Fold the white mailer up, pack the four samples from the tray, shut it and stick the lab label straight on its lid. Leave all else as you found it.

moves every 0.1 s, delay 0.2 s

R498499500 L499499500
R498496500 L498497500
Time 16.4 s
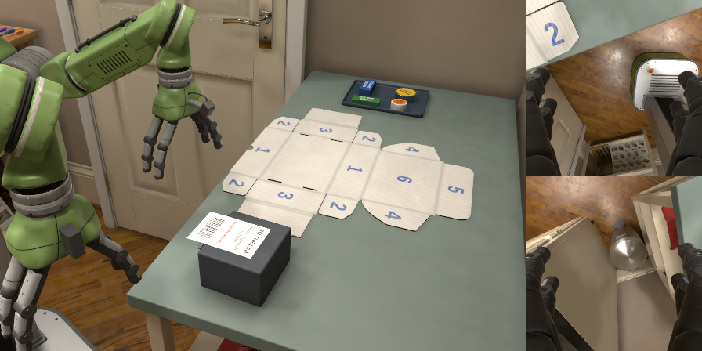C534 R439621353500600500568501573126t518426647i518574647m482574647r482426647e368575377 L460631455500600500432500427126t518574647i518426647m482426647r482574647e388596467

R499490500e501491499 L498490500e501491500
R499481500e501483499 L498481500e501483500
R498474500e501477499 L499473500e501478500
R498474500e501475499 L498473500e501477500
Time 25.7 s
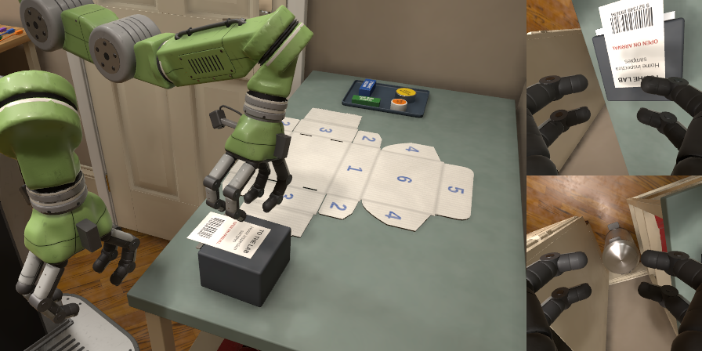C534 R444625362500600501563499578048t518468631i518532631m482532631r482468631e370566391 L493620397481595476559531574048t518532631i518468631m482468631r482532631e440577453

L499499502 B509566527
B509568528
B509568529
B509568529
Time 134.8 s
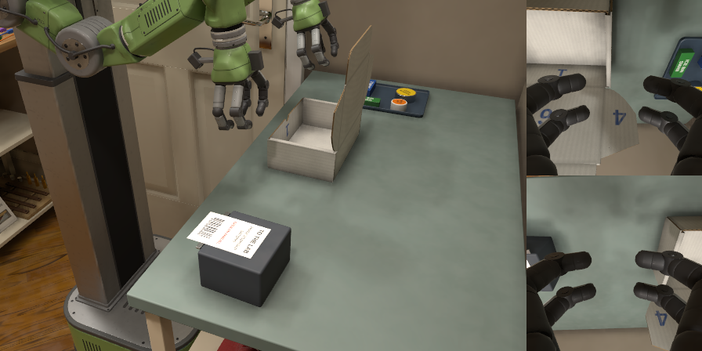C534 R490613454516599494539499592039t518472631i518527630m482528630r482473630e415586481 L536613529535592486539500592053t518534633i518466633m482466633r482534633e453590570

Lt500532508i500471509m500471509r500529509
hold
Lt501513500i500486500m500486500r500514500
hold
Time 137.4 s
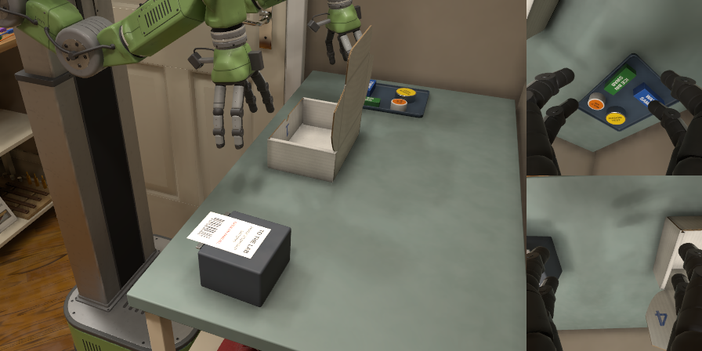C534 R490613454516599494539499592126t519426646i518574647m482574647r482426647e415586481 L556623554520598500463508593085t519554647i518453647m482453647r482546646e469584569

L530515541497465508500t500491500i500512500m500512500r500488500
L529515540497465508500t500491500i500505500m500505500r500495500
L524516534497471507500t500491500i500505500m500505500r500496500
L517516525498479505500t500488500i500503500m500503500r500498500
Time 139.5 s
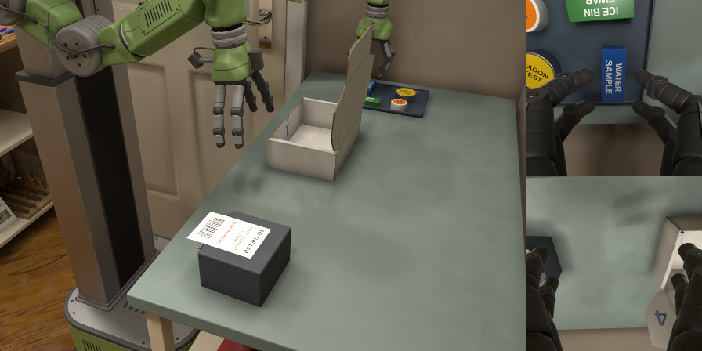C534 R490613454516599494539499592126t519426646i518574647m482574647r482426647e415585481 L575637579500600500409500542042t519529647i518471647m482471647r482529646e498574576

L500522500
L499519500
L498514500
L498507500
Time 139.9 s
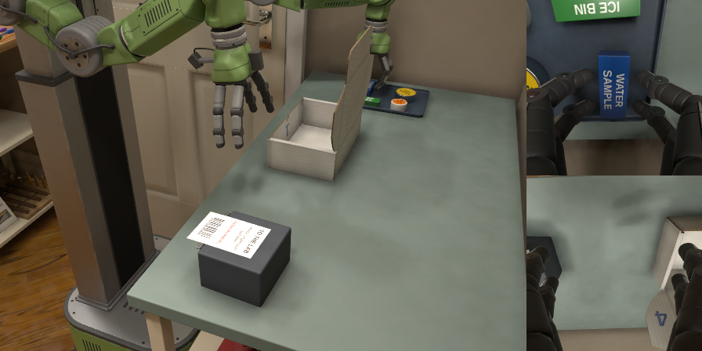C534 R490613454516599494539499592126t519426646i518574647m482574647r482426647e415586481 L575647579499600500409499542042t519529647i518471647m482471647r482529646e499577576

hold
hold
hold
hold
hold
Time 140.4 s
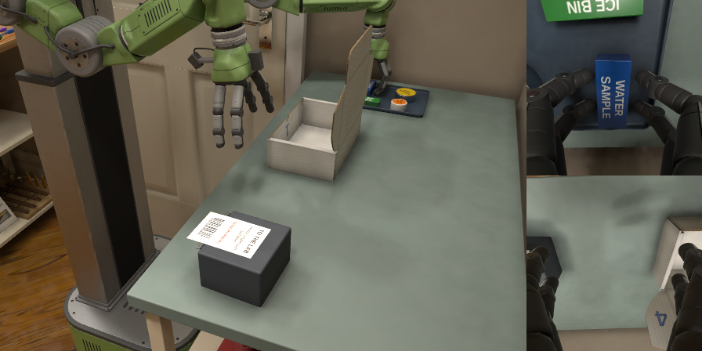C534 R490613454516599494539500592126t519426646i518574647m482574647r482426647e415586481 L575650579500600500409500542042t519529647i518471647m482471647r482529646e498579576

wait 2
Lt500495500i500505500m500505500r500495500
hold
Lt500495500i500505500m500505500
Lt500495500i500505500m500505500r500495500
Lt500495500i500505500m500505500r500495500
Lt500495500i500505500m500505500
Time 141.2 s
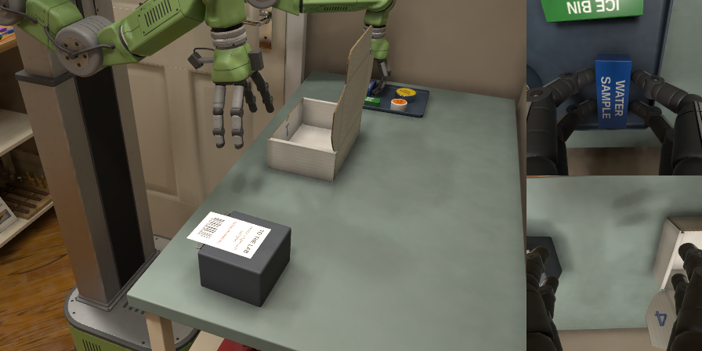C534 R490613454516599494539499592126t519426646i518574647m482574647r482426647e415586481 L575650579500600500409500542033t519525647i518475647m482475647r482525646e498579576

Lt500498499i500503499m500503499r500498499
Lt500495498i500509497m500509497r500492498
Lt500491497i500515495m500514495r500487496
Lt500489496i500516495m500515495r500485495
Li500515495
Li500514495
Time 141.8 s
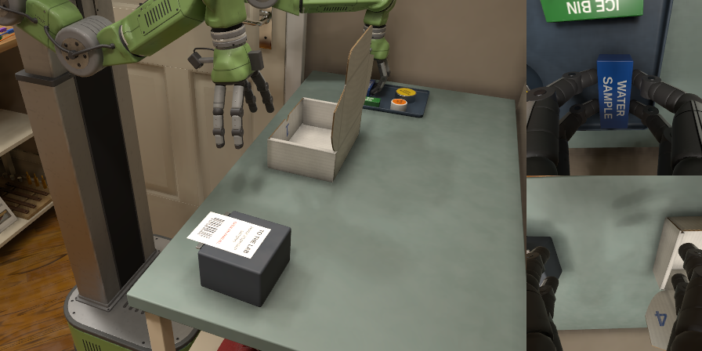C534 R490613454516599494539499592126t519426646i518574647m482574647r482426647e415586481 L575650579500600500409500542027t519522647i518478646m482479646r482522646e498579576

hold
hold
Rt500506500i500494500m500494500r500506500 L499481500
Rt500512500i500489500m500489500r500511500 L497463499
Rt500512500i500489500m500489500r500512500 L486448494500505499500
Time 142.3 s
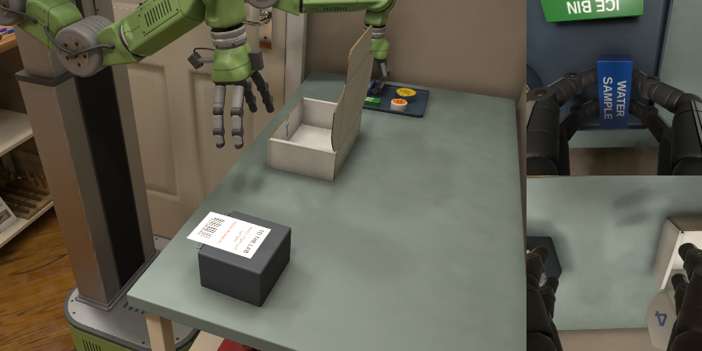C534 R490613454516599494539500592126t519426646i518574647m482574647r482426647e415586481 L575650579500600500409500542026t519521646i518479646m482479646r482521646e498579576

Rt500510500i500489499m500490499r500511499 L470446488500512500500
Rt500506500i500489500m500490500r500511500 L453454481500519500500e460495492
Rt500505500i500489500m500490500r500511500 L441467476500525501500e452508491
Rt500505500i500488500m500489500r500512500 L435476474500528501500
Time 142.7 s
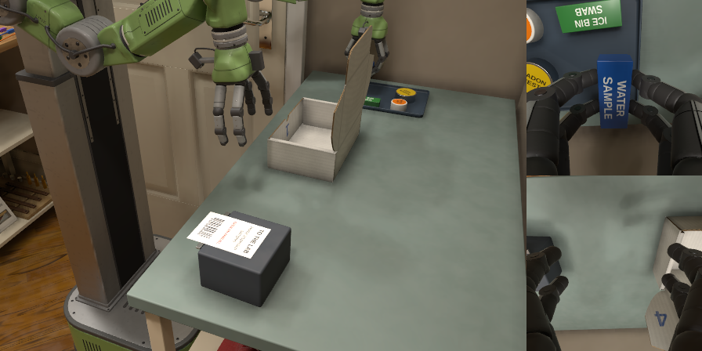C534 R491613454516599494539500592106t519439647i518561647m482562647r482439647e415585481 L570632577501600500412501548026t519521646i518479646m482479646r482521646e492574576

Rt500506500i500489500m500489500r500512500 L435478474500528502500
Rt500507500i500489500m500489500r500512500 L435478473500528502500
Rt500508500i500490500m500489500r500505500 L448484477500524501500
Rt500509500i500495500m500496500r500505500 L472492488500513501500
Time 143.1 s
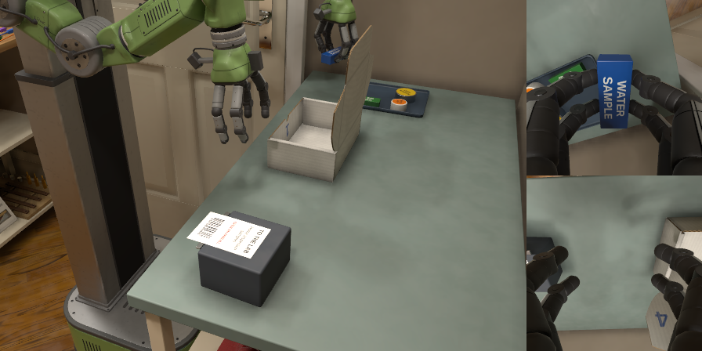C534 R490613454516599494539500592086t519446647i518548647m482549647r482453647e415586481 L545621568501600500435501576026t519521646i518479646m482479646r482521646e470578573

Rt500509500i500496500m500495500r500504500
Rt500509500
Rt500501500i500492499m500492499r500507499
Rt500509499i500482497m500481497r500518497
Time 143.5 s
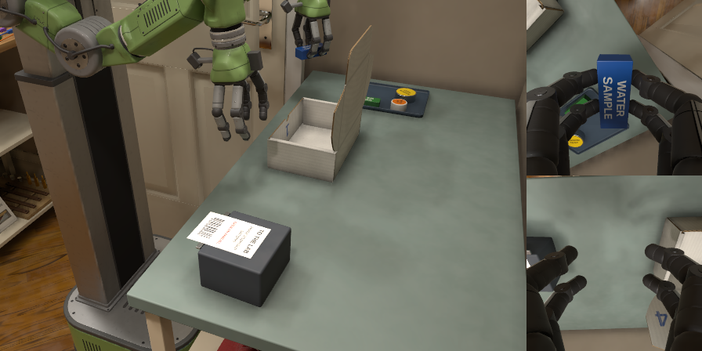C534 R490613454516599494539499592067t519456647i518539647m482540647r482460647e415586481 L531616562502600500453500588026t519521646i518479646m482479646r482521646e460582572

Rt500502500i500498500m500498500r500502500
Ri500505501m500505501r500495501 L497499500
R498499499m500510501 L497499500
hold
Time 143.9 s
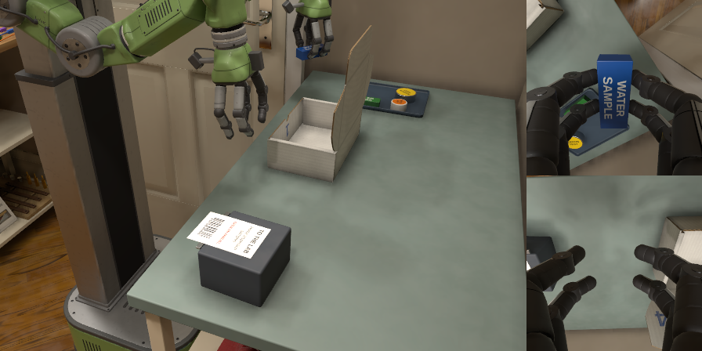C534 R490613454516599494539499592047t519464646i518527645m482528645r482472645e415586481 L532617563500600500453500588026t519521646i518479646m482479646r482521646e460582573

hold
hold
hold
R500498501 L495499487500509500500
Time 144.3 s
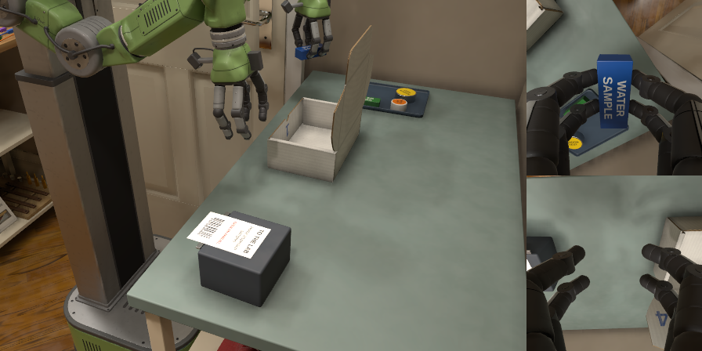C534 R490613453516599494539499592058t519463647i518536647m482537647r482463647e415586481 L531617563500600500453500588026t519521646i518479646m482479646r482521646e460582573

L491500475500516500500
R500498500 L492500479500513500500
hold
hold
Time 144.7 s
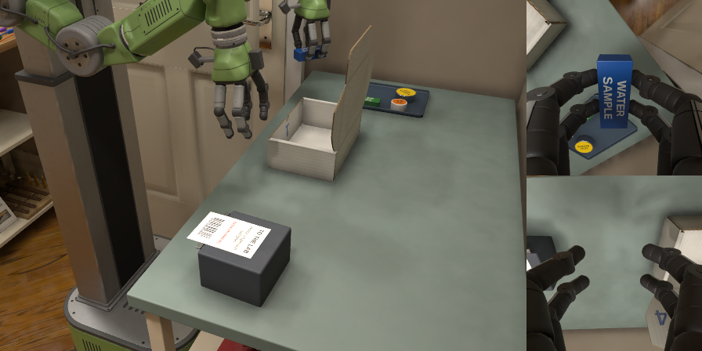C534 R491613454516599494539500592058t519463647i518537647m482537647r482463647e415585481 L530617558500600500463500593026t519521646i518479646m482479646r482521646e459582572

hold
hold
hold
R499500501
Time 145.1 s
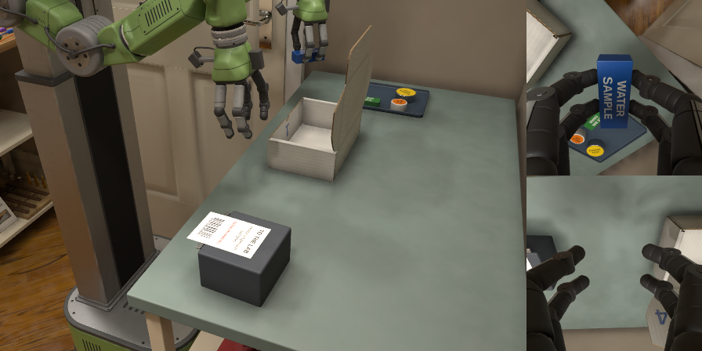C534 R491613453516599494539499592058t519463647i518537647m482537647r482463647e415585481 L529617556500600500467500594026t519521646i518479646m482479646r482521646e459582572

R500500501 L500500500
hold
hold
hold
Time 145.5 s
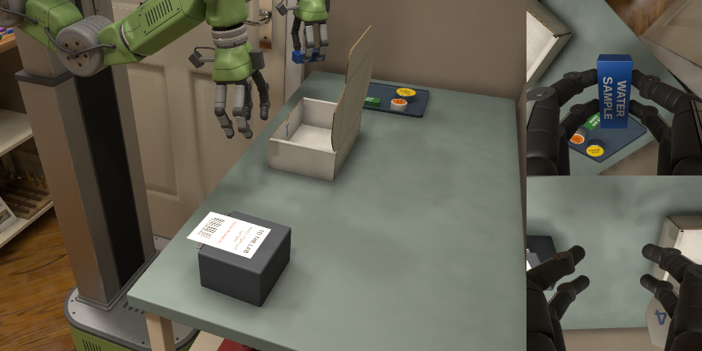C534 R491613454516599494539499592058t519463647i518537647m482537647r482463647e416585481 L529617556500600500467500594026t519521646i518479646m482479646r482521646e459582572

R498499499 L497498497500502499500
Re502505499 Le498500500
hold
L499500500
R499500500
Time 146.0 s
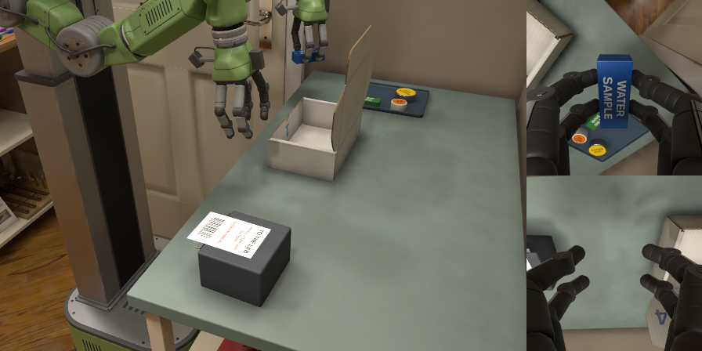C534 R491613454516599494539499592058t519463647i518537647m482537647r482463647e416586480 L529617555501600500469500595026t519521646i518479646m482479646r482521646e458583571

hold
L500500499499501500500
L503504491499504500500
L508509482500508501500
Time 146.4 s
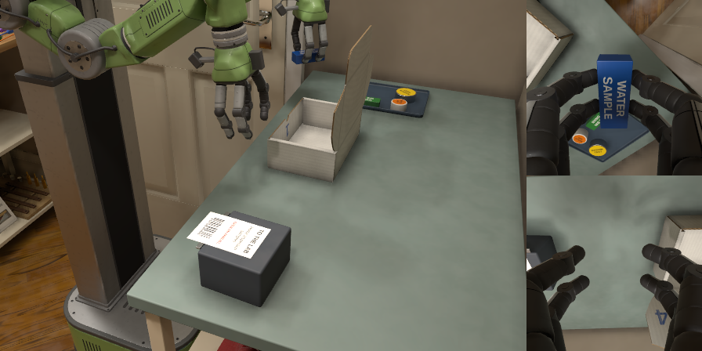C534 R491613453516599494539499592058t519463647i518537647m482537647r482463647e416587480 L529617555501600500469500595026t519521646i518479646m482479646r482521646e458583571

L513514472500513501500
L515516466500516501500
L513515460500520500500e518504486
L510511457500523499500e515497485
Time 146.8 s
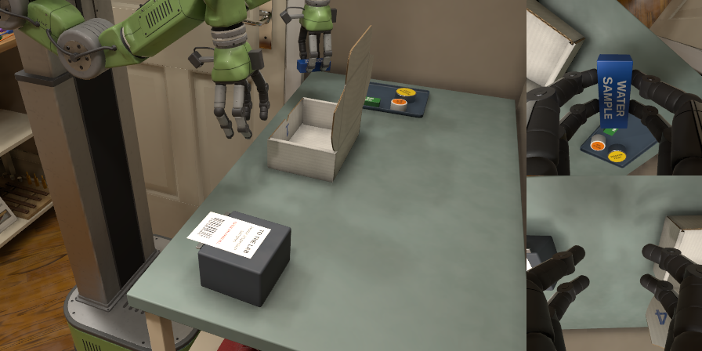C534 R491613453516599494539499592058t519463647i518537647m482537647r482463647e416587480 L532621546499600500482500598026t519521646i518479646m482479646r482521646e463585569

L507508455499524499500e513495484
L505506455499524499500e515497482
L504507455499523499500e515500480
L504510457499520499500
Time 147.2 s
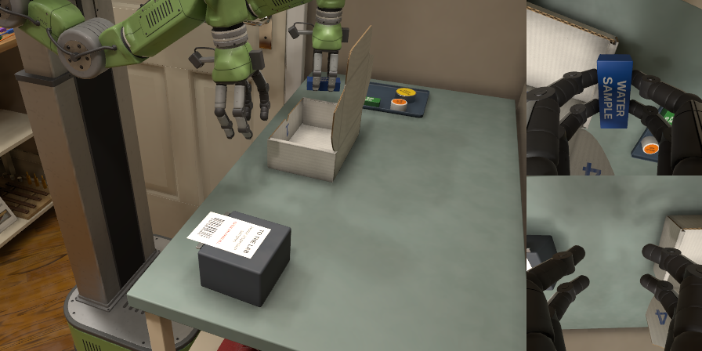C534 R491613453516599494539500592058t519463647i518537647m482537647r482463647e416586480 L536626529499600500513500599026t519521646i518479646m482479646r482521646e470585563

L504520464499515500500
L503530474499510500500
L501539487499505499500
L499541496499502499500
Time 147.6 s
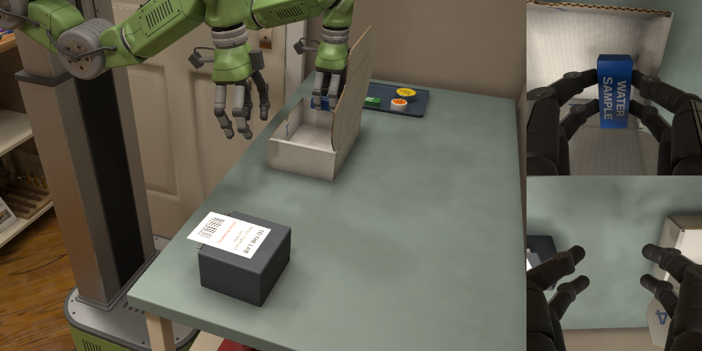C534 R491613453516599494539499592058t519463647i518537647m482537647r482463647e416587480 L538633512499600501538500593026t519521646i518479646m482479646r482521646e476586555

L498533501
L499521501
L499512501
L499508501
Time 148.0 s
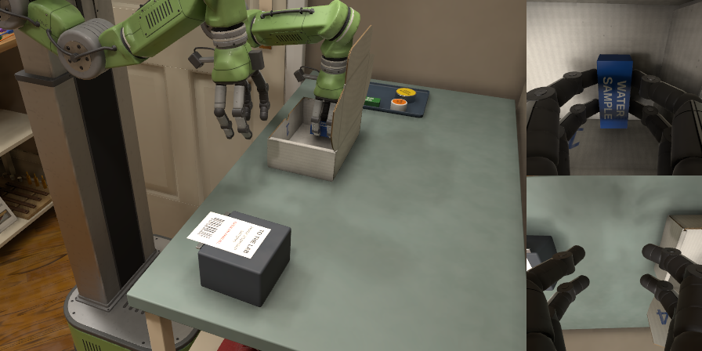C534 R491613453516599494539499592058t519463647i518537647m482537647r482463647e416587480 L538647510499600500541501591026t519521646i518479646m482479646r482521646e476593553

hold
hold
hold
Lt500493498i500511497m500511497r500489497
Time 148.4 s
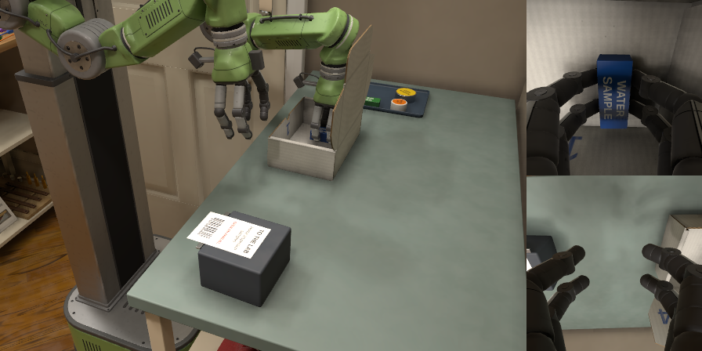C534 R491613453516599494539499592058t519463647i518537647m482537647r482463647e416587480 L538650510499600500541501591026t519521646i518479646m482479646r482521646e475594554

Lt500498499i500504499m500504499r500496499
Lt500501500i500499500m500499500r500501500
Lt500501500i500499500m500499500r500501500
Lt500502500i500498500m500498500r500502500
Lt500502500i500498500m500498500r500502500
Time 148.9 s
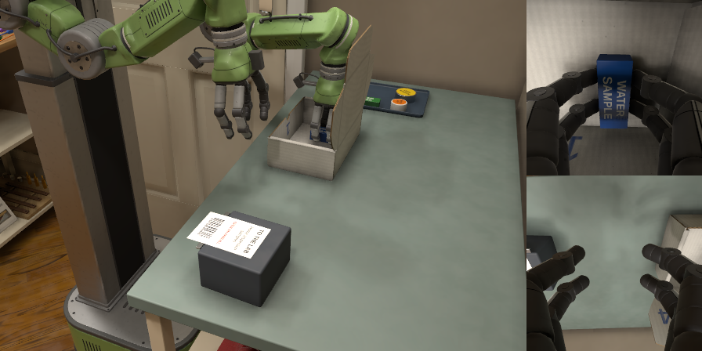C534 R491613453516599494539499592058t519463647i518537647m482537647r482463647e416587480 L538650510499600500541501591029t519522646i518477647m482478647r482523646e475594554

Lt500505500i500495500m500495500r500505500
Lt500506500
Lt500506500
Lt500504500m500498500
Lt500503500
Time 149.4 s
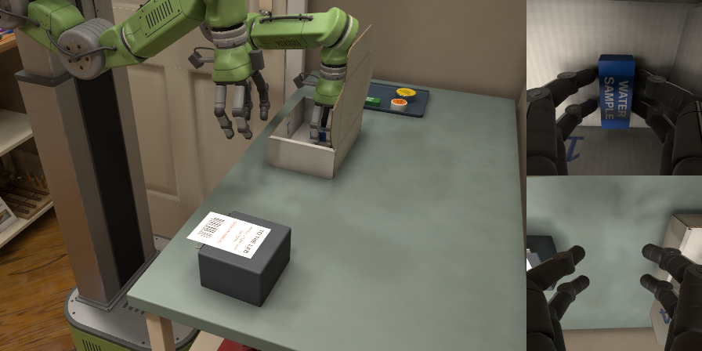C534 R491613453516599494539499592058t519463647i518537647m482537647r482463647e416587480 L538650510499600500541501591039t519528647i518472647m482473647r482528646e475594554

L499498500
L499496500
L499491501t500499500
L499484502t500498500
L500464504t500497500
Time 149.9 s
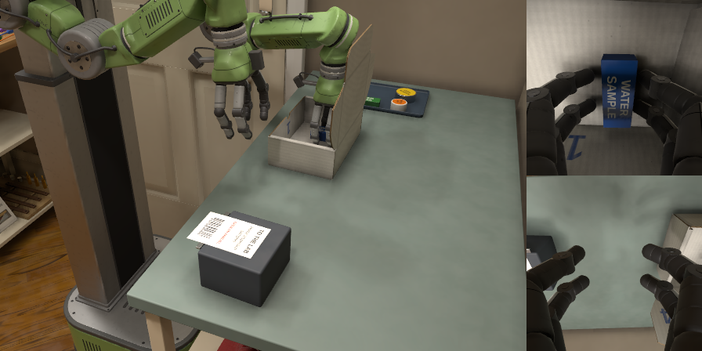C534 R491613453516599494539499592058t519463647i518537647m482537647r482463647e416587480 L538650510499600500541501591044t519531647i518472647m482472647r482528646e475594554

L499447510e503480501
L499450530500499500500e498483510
L499468551501498500500
L502488564501497501500
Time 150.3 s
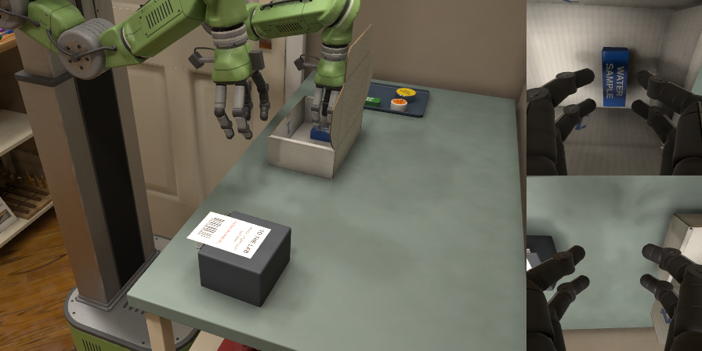C534 R491613453516599494539499592058t519463647i518537647m482537647r482463647e416586480 L538637511500600499541501591041t519529647i518472647m482472647r482528646e475589554

L508500568
L524505563500498500500
L540506553501498500500
L553505544501497500500
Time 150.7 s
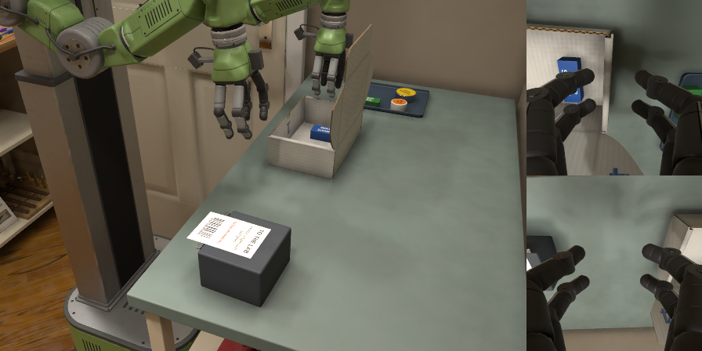C534 R490613453516599494539499592058t519463647i518537647m482537647r482463647e416586480 L540629534499600499538501593041t519528647i518472647m482472647r482528646e472587563

L557505537
L549506529501498499500
L537507522
L519504513
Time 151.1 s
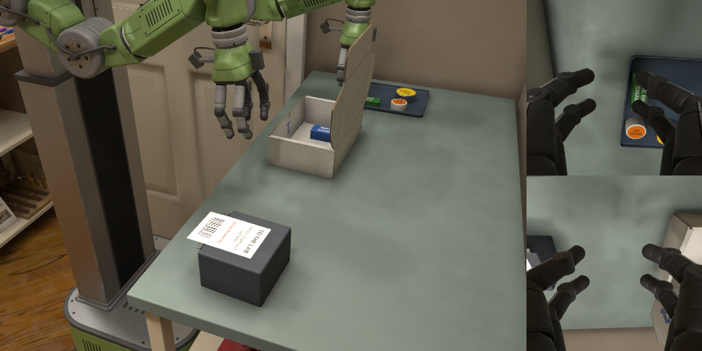C534 R491613453516599494539499592058t519463647i518537647m482537647r482463647e416586480 L560632553498600499535501594041t519528647i518472647m482472647r482528646e487586567

hold
L499499500
hold
L500501499i500501500m500501500
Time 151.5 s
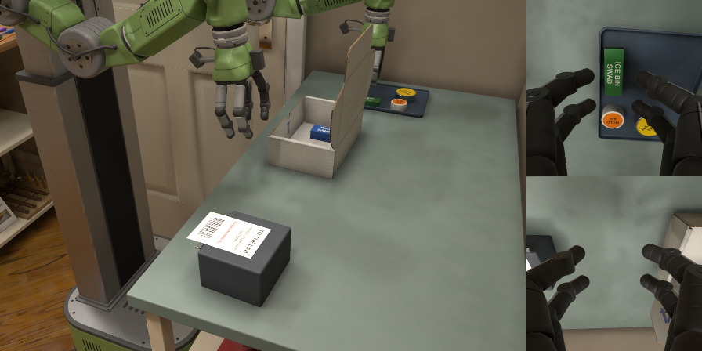C534 R491613454516599494539500592058t519463647i518537647m482537647r482463647e416586481 L570634559499600500534501594041t519528647i518472647m482472647r482528646e495585568

L500505499t500499500r500499500
L500511499
L499517499
L499521500
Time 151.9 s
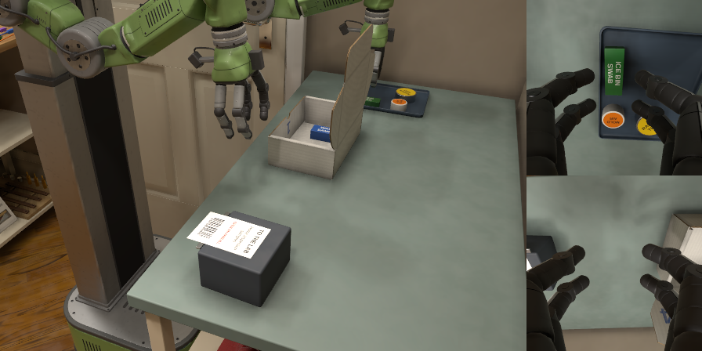C534 R491613453516599494539499592058t519463647i518537647m482537647r482463647e416586480 L570634558499600500534500594040t519528647i518472647m482472647r482528646e495585568

L498523500
L498522500
L499518500
L499514501
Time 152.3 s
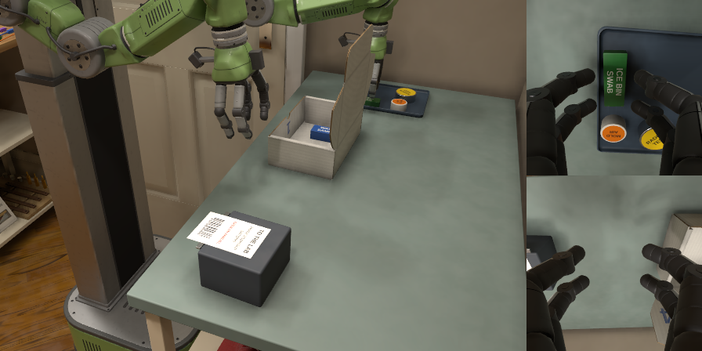C534 R491613454516599494539499592058t519463647i518537647m482537647r482463647e416586481 L570643558499600500534500594039t519527646i518472647m482472647r482528646e495589568

L499507500
L499502500
hold
hold
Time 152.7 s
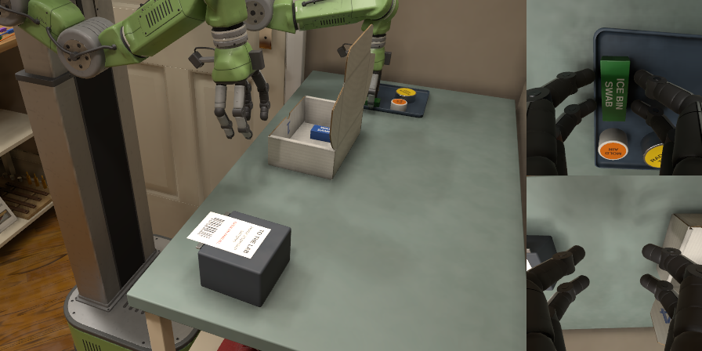C534 R491613454516599494539499592058t519463647i518537647m482537647r482463647e416586480 L570649558499600500534500594039t519527646i518472647m482472647r482528646e494591568

Lt500497500i500503500r500498500
Lt500495500i500506500r500495500
hold
Lt500495500i500500499r500496500
Lt500495500r500496500
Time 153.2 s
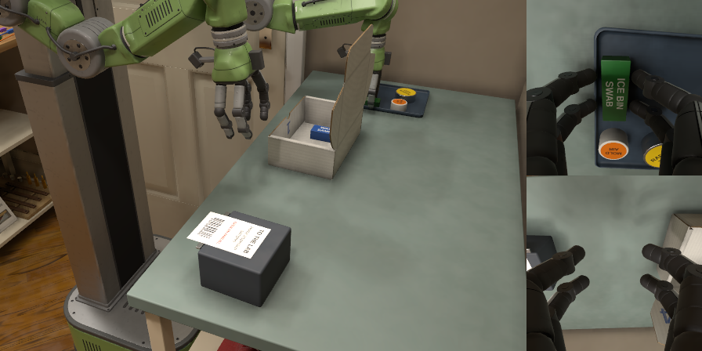C534 R491613453516599494539499592058t519463647i518537647m482537647r482463647e416586480 L570649558500600500534500594033t519524646i518475647m482472647r482525646e494591568

Lt500495500i500498500r500496500
Lt500495500r500496500
Lt500501500r500496500
Lr500496500
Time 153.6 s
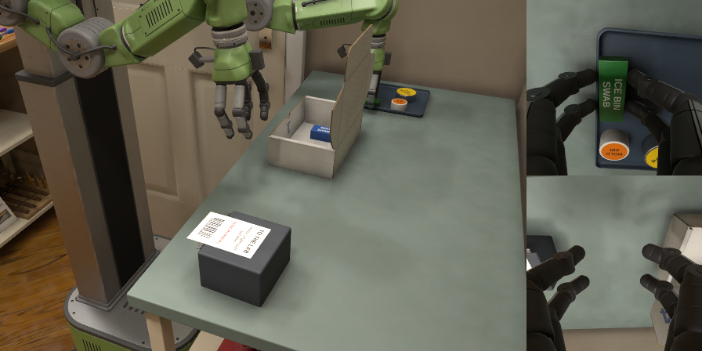C534 R491613454516599494539499592058t519463647i518537647m482537647r482463647e416586480 L570649558499600500534500594029t519519647i518474646m482472647r482520646e494591568

Lr500496500
Lr500496500
Lr500495500
Lt500497499i500504499m500504499r500497499
Lt500493498i500510498m500510498r500492497
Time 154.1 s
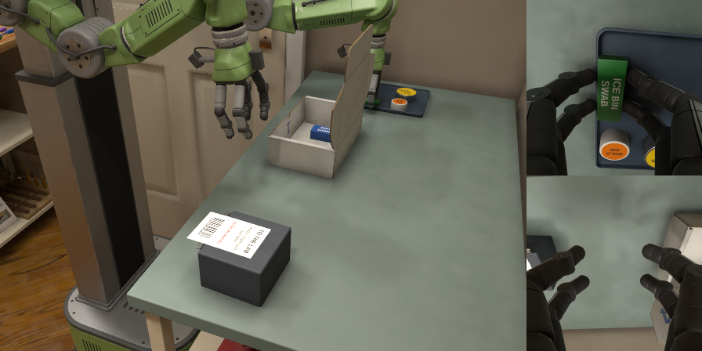C534 R491613454516599494539499592058t519463647i518537647m482537647r482463647e416586480 L570649558500600500534500594030t519520647i518474647m482472647r482516647e494591568

Lt500490496i500516495m500516495r500487494
Lt500491497i500515495m500515495r500486494
Lm500514496
Li500513496
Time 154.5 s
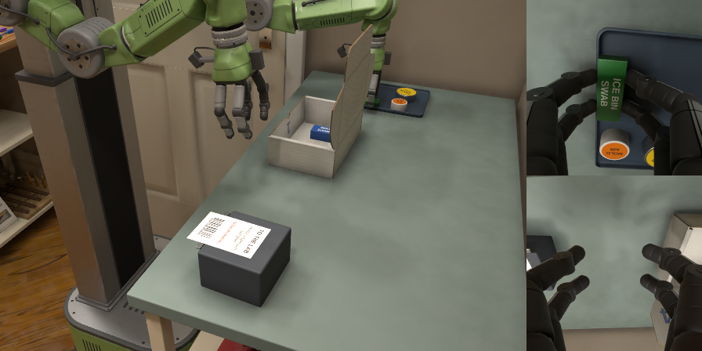C534 R491613454516599494539499592058t519463647i518537647m482537647r482463647e416586481 L570649558500600500534500594023t519517645i518477646m482475646r482514646e494591568

hold
hold
Rt500505500i500495500m500495500r500505500 L499484501
L496467500
Rt500505500i500495500m500495500r500505500 L487453492
